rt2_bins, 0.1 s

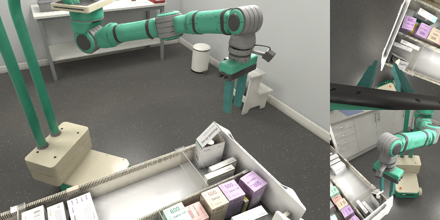R 777 -296 237, 6 -3 -100, -52 -85 0, 46. Camera 769 -1006 703, -25 77 -59, 95 31 1

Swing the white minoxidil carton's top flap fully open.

0 128 128 122 127 127 124 163
